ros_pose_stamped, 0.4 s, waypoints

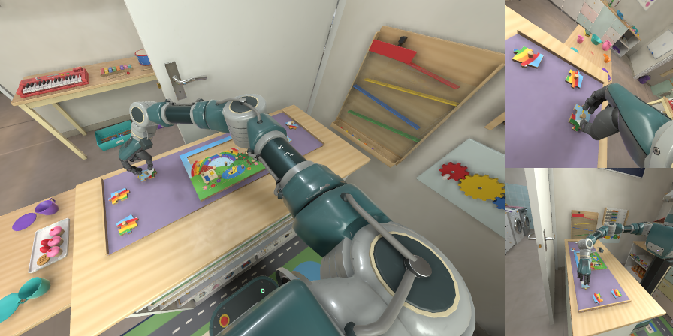R 651 96 47, -1 0 -100, 18 98 0, 20, tips 15 29 124, 24 64 126, 7 64 125, -9 40 66, -21 39 60. Base. Camera 119 -41 534, 53 -33 -78, -53 -85 0
pose: {position: {x: 0.6514, y: 0.0960, z: 0.0470}, orientation: {x: -0.089, y: -0.996, z: 0.001, w: 0.007}}
gripper: {position: 0.0197}
thumb: {thumb_x: 0.0151, thumb_y: 0.0294, thumb_z: 0.1239}
index: {index_x: 0.0236, index_y: 0.0641, index_z: 0.1256}
middle: {middle_x: 0.0065, middle_y: 0.0641, middle_z: 0.1251}
ring: {ring_x: -0.0095, ring_y: 0.0405, ring_z: 0.0659}
little: {little_x: -0.0213, little_y: 0.0389, little_z: 0.0599}
base: {forward: 0.0000, left: 0.0000, turn_left: 0.000}

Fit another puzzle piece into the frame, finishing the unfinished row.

pose: {position: {x: 0.6512, y: 0.0967, z: 0.0301}, orientation: {x: -0.090, y: -0.996, z: 0.001, w: 0.007}}
gripper: {position: 0.0114}
thumb: {thumb_x: 0.0152, thumb_y: 0.0324, thumb_z: 0.1239}
index: {index_x: 0.0236, index_y: 0.0581, index_z: 0.1246}
middle: {middle_x: 0.0065, middle_y: 0.0591, middle_z: 0.1251}
little: {little_x: -0.0216, little_y: 0.0389, little_z: 0.0595}
